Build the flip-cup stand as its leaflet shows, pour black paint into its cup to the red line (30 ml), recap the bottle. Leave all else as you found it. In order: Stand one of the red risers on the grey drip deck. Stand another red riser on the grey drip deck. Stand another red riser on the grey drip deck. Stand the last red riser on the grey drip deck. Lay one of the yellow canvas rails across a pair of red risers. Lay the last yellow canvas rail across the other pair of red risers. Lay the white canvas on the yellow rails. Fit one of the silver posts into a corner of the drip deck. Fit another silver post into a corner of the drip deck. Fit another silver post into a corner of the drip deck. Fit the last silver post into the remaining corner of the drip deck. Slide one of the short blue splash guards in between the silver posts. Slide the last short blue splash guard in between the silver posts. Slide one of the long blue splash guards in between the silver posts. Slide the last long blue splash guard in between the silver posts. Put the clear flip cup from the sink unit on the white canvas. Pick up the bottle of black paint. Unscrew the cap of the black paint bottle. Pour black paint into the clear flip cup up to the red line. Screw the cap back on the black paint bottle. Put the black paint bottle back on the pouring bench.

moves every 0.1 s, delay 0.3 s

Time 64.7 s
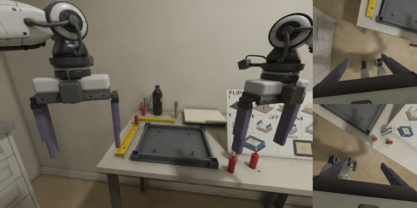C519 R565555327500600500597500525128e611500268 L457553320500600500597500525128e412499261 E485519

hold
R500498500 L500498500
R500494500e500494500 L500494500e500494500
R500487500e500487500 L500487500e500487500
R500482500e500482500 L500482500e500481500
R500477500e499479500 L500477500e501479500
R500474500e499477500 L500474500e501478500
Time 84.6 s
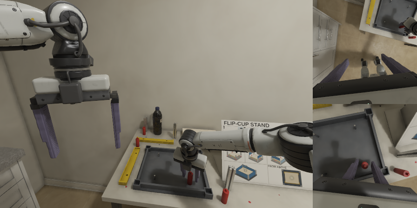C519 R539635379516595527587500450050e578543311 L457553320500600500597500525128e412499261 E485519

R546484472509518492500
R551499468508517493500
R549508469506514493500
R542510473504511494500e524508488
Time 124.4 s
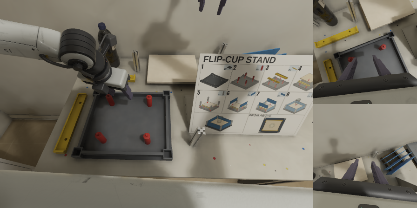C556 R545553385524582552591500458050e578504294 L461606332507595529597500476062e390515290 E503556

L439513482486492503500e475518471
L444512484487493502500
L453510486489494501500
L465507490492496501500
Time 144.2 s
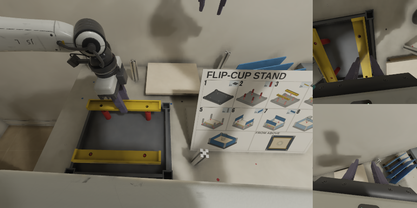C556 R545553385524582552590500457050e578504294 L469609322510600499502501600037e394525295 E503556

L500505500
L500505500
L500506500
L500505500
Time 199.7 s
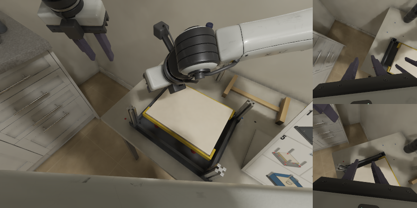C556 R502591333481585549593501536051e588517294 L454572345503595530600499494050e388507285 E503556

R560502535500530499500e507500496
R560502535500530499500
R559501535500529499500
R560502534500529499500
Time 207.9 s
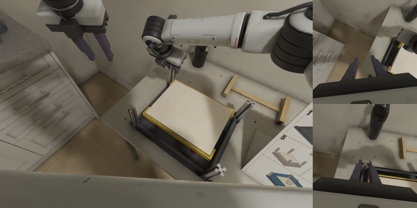C556 R518606370531585542581500441024e559530302 L454572345502596529600500495050e388506286 E503556

hold
hold
R500500500500500500500
hold
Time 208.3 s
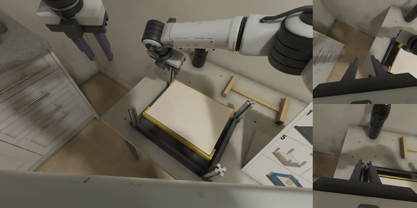C556 R518608370531585542581500441024e558531302 L454572345502596530600500495050e388506286 E503556

hold
hold
hold
R500501501500500500527
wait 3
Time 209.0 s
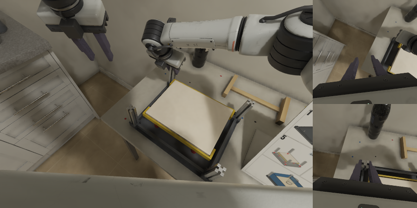C556 R518608370531585542581500441024e558531302 L454572345502596529600500495050e389506286 E503556

hold
hold
R500496499
R500490499500500501500
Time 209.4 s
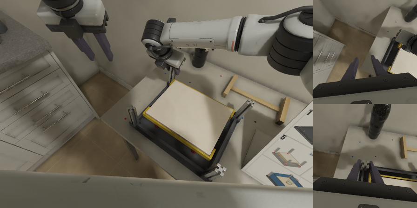C556 R518608370531585542581500441045e558531302 L454572345502596530600500495050e389506286 E503556

R500480500
R500470500
R500465500
R500468500
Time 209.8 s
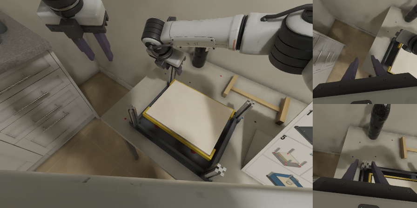C556 R518606369531585542581500441051e559530302 L454572345502596529600500495050e389506286 E503556

R500475500
R500483500
R500491500
R500497500
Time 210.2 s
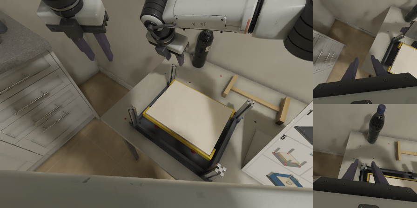C556 R518593370530585542581501441051e560523302 L454572345502596529600500495050e389506286 E503556

hold
hold
B500500495
B500500481
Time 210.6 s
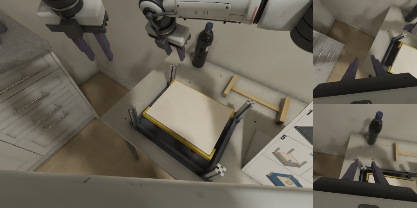C556 R518588369531585542581500441051e560520301 L454572345502596529600500495050e389506286 E503556

R502500500 L501500500 B500500465
B500500458
B500500463
B500500479
hold
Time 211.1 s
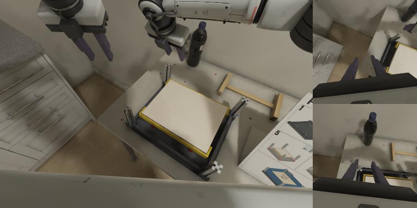C556 R518588369531585542581500441051e561520301 L454572345502596530600500495050e389506286 E503556

R498500500 L498500500
hold
hold
hold
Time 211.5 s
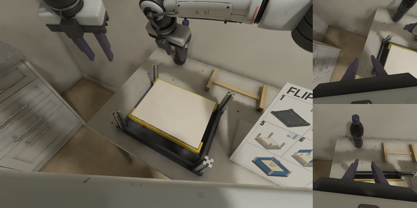C556 R518588369530585542581501441051e561520301 L454572345501596529600500495050e389506286 E503556

R510500496500502500479
R522501492499504501500
R536502488499507501500
R546502484498509501500
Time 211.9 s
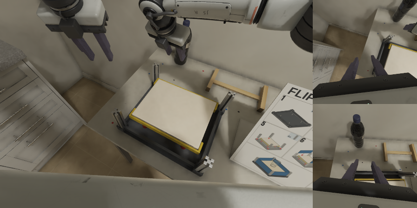C556 R518588370531585542581500441051e560520301 L454572345502596529600500495050e388506286 E503556

R554502481498511501500
R559502479498512502500
R561503478498512502500
R561504478498512501500
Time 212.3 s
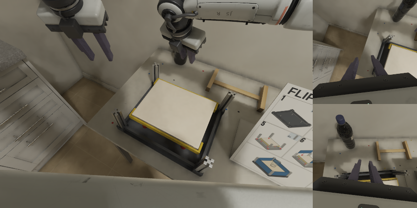C556 R533589364533586538574501433030e573519299 L454572345502596529600500495050e388506286 E503556

R560503479497512501500
R560503479497513502500
R560503478498513502500
R560503478499512502500
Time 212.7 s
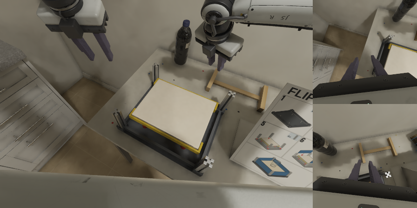C556 R559590355537588530561501421030e594519292 L454572345502596529600500495050e388506286 E503556

R559502479499512502500
R559503479498512502500
R559503478498512502500
R560503478498512502500e522504468
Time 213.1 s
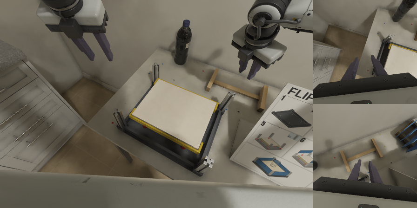C556 R585591345538590521546501411030e612520279 L454572345502596529600500495050e388506286 E503556

R560503479499512501500e519502468
R559503479499512501500
R558503479499512502500
R559502479500512502500
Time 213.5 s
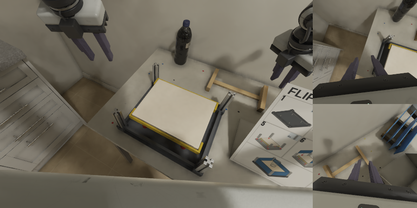C556 R612592336538592512529500404030e624523264 L454572345502596529600500495050e388506286 E503556

R559502479500512502500
R559503479500512502500
R559503479500512502500
R559503480500512501500
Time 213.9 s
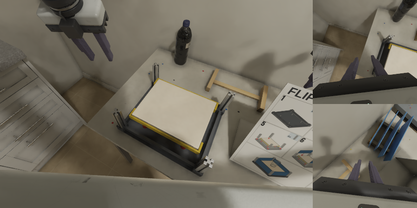C556 R638594327536593504511500401030e630525251 L454572345502596529600500495050e388506286 E503556

R559502480500512501500
R557502480500512502500
R549502483501510501500
R540501487501508500500e497497510
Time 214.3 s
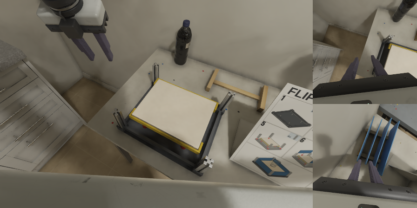C556 R664595317532595498492500400030e633528244 L454572345502596530600500495050e388506286 E503556

R528501491500506500500
R517500496500503500500
R508500498
hold
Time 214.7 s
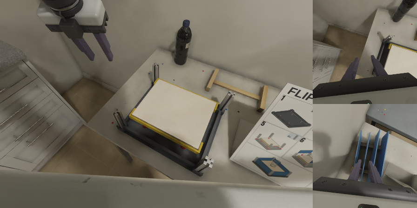C556 R686596309529596493477500403030e632528247 L454572345502596530600500495050e388506286 E503556

hold
hold
hold
hold
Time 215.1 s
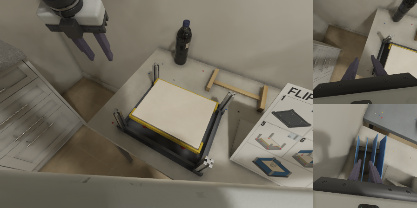C556 R690596307528596492474500403030e631528249 L454572345502596530600500495050e388506286 E503556

R500512500500501500500
R500523501
R500529501
R500530500
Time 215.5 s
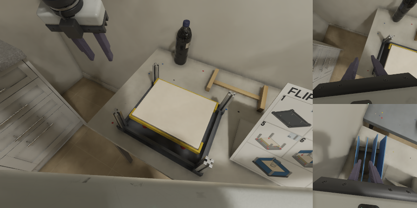C556 R690596308528596492474500403030e631528249 L454572345502596530600500495050e389506286 E503556

R500525499
R500517500
R500508501
hold
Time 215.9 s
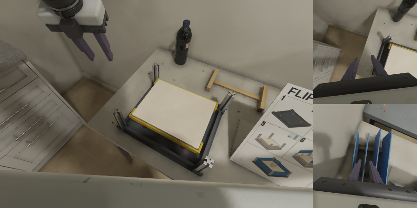C556 R690609308528596492473500404030e631531251 L454572345502596529600500495050e389506286 E503556

R500500500
R500500500500500500470
hold
hold
hold
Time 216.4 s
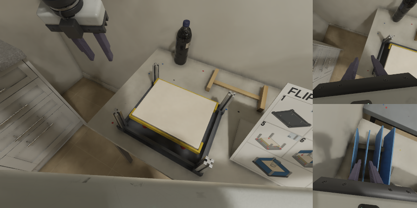C556 R690612308528596492473500404030e630533252 L454572345502596529600500495050e388506286 E503556

hold
hold
hold
hold
R500491499
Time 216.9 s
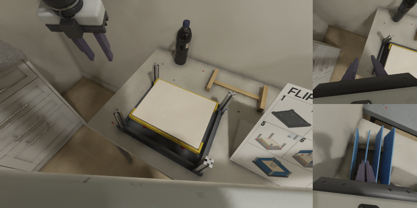C556 R690612308528596492473500404003e630533252 L454572345502596529600500495050e389506286 E503556

R500480499
R496468499
R492458499
R486451497
R481448497500500500500
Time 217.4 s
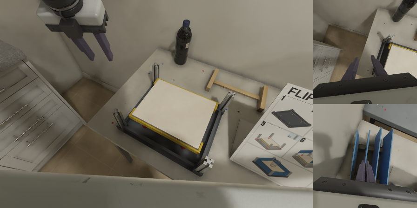C556 R690608308528596492473500404003e631531251 L454572345502596529600500495050e388506286 E503556

R479446497
R478446496
R478447496
R479449497
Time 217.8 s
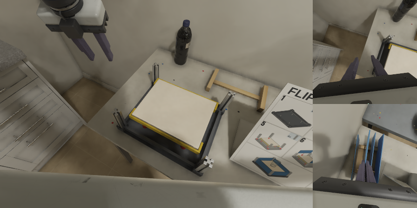C556 R685588307529596493474501404003e633526244 L454572345502596529600500495050e388506286 E503556

R481455498e497484505
R485464498
R490476499
R494486500
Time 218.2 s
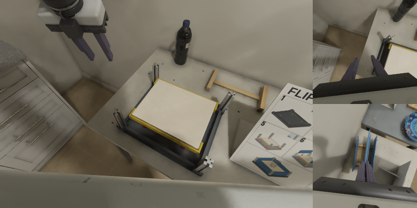C556 R675564305529596493474501404003e633522242 L454572345502596529600500495050e389506286 E503556

R498493500
hold
hold
hold
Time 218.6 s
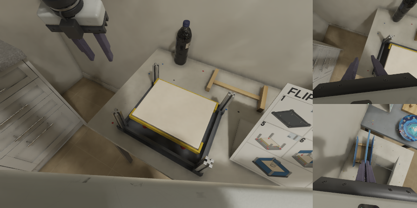C556 R670553305528596492474500404003e632518243 L454572345502596529600500495050e388506286 E503556

B499500503
B495500510
R499500500 B490500520
B485500530
R499499500 L499500499 B481499540
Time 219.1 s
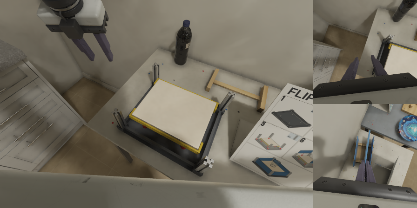C556 R670552305528596492474500404003e631517244 L454572345502596529600500495050e388506286 E503556

R499499501 L498500499 B476499549
B472499557
R499499500 B469498564
B467497570
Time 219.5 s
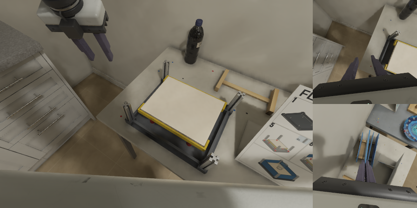C556 R670552305528596492474500404003e632517244 L454572345502596529600500495050e388506286 E503556

B465497574
R500500500 B464498576
B463498578
L499500500 B462497578
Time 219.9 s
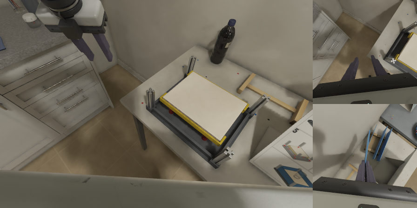C556 R670552305528596492473500404003e631517244 L453572345502596529600500495050e388507285 E503556

B463497577
B465497574
B467498570
B469498564
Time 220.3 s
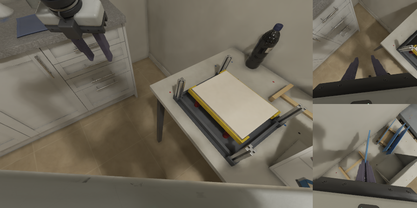C556 R670552305528596492473500404003e632517244 L453572345502596530600500495050e388507285 E503556

B472499557
R501500499 L501500500 B476499550
B481499541
L501500501 B485499531
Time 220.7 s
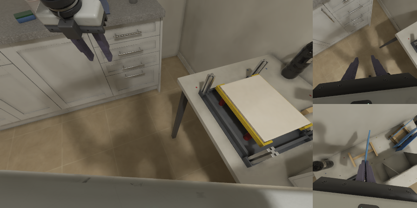C556 R670552305529596492473500404003e631517244 L453572345502595530600500495050e388507285 E503556

R501500500 B490500521
R501500499 L501500500 B495500511
R501500499 L501501501
hold
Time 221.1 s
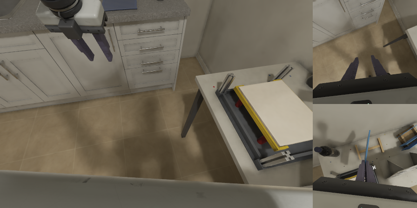C556 R670552305529596492473500404003e632517244 L453572345502595530600500495050e388507285 E503556

L501500500
hold
hold
hold
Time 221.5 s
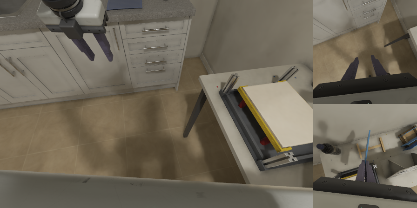C556 R670552305528596492474500404003e631517243 L453572345502596530600500495050e388507286 E503556

R499500501
R493502506500499500500
R485504513500497500500
R475507523500495500500
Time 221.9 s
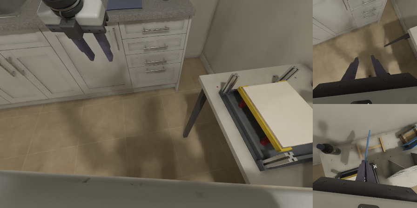C556 R670552305528596492473500404003e631517244 L454572345502596529600500495050e388507286 E503556

R467509531500493500500
R461510536500492500500
R458512539500491501500
R457512540500491501500
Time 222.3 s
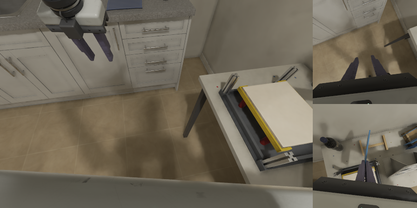C556 R662555312529595494479500402003e631517246 L454572345502596530600500495050e388507286 E503556

R456512540501491500500
R456512541501491500500
R456513540500491501500
R457513540500492501500
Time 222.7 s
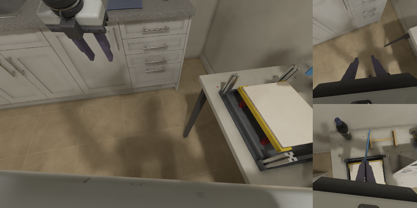C556 R644560329530595497492499400003e626516257 L454572345502596529600500495050e388507286 E503556

R458514539501493500500e474497532
R462515535501493500500
R469516528501493500500
R480516519501493500500
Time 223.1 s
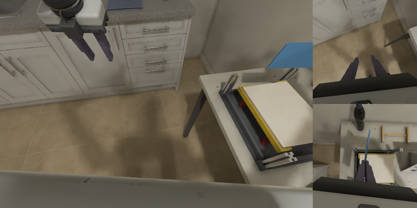C556 R625566347529596500504499400003e617515272 L454572345502596530600500495050e388507286 E503556

R490513510501494500500
R496507504
R499502501500499500500
hold
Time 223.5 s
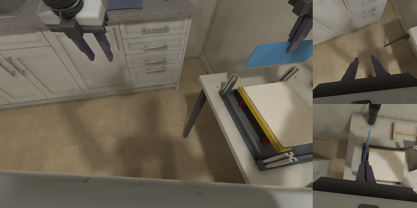C556 R613573358530595504515500401003e608516281 L454572345502596529600500495050e389506286 E503556

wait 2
R500501499
R500503500
R500505500
R500506500
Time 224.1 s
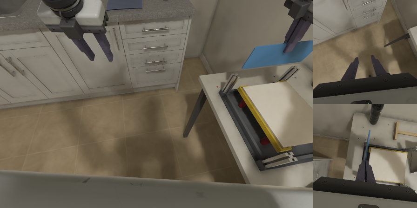C556 R612574358529595505517500401003e608517282 L454572345502596529600500495050e388507286 E503556

R500505500
R500505500
R500505500
R500505499
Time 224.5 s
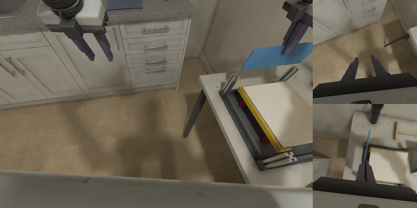C556 R612576358529595505516500401003e608518282 L454572345502596529600500495050e388507286 E503556

R500506499500500501500
R500506500
R500505500
R500505500
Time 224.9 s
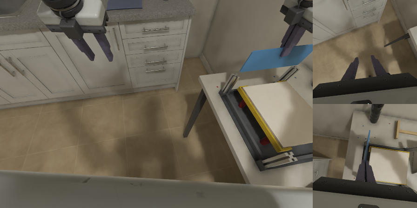C556 R612578358529595505516500401003e609519282 L454572345502596529600500495050e388507286 E503556

R500505500
R500505500
R500506500
R500506500
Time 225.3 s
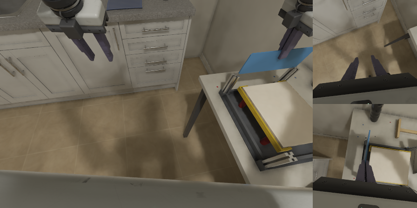C556 R612581358529596505516500401003e609520281 L454572345502596529600500495050e388507286 E503556

R500505500
R500505500
R500506500
R500506500
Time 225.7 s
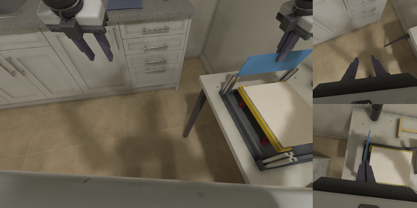C556 R612584358529596505516500401003e609521282 L454572345502596529600500495050e388507286 E503556

R500504500
hold
hold
R500509500
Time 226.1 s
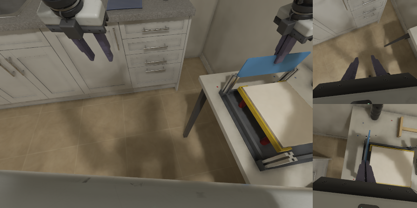C556 R612586358529596505516500401003e609522282 L454572345502596529600500495050e388507286 E503556

R500519500
R500526500
R500528500
R500529500501499499500
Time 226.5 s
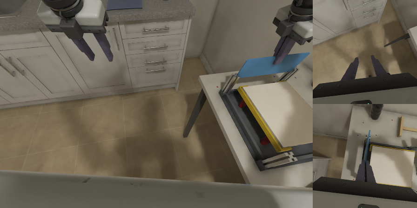C556 R612588358528596505516500401003e610523282 L454572345502596530600500495050e389507286 E503556

R500528500
R500522500
R500515500
R500507500
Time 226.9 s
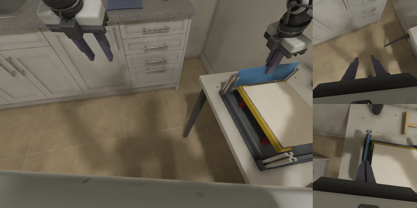C556 R612600358529596505517500401003e610528282 L454572345502596529600500495050e388507286 E503556

hold
hold
R500500500500500500527
hold
